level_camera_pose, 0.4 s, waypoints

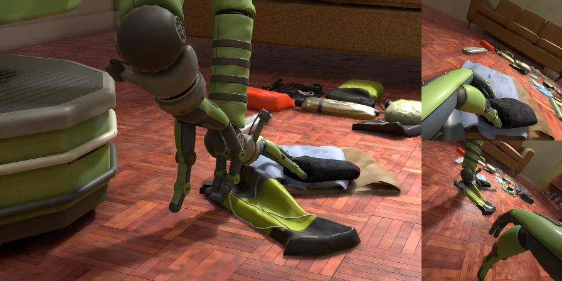R -8 347 906, 0 100 0, 66 0 75, 77, tips 15 -4 144, 23 88 144, 6 88 144. L 205 504 1487, 82 53 21, 24 0 -97, 28, tips 12 -14 148, 22 -57 144, 6 -59 144. Camera 552, 1 29 96, 100 -3 0
R498587477500600500566500575077t500500500i500500500m500500500 L551626622582553521524500403028t500500500i500500500m500500500

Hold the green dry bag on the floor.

Rt500498499 L551621622582553521524500403013t504467499i497524490m499517493
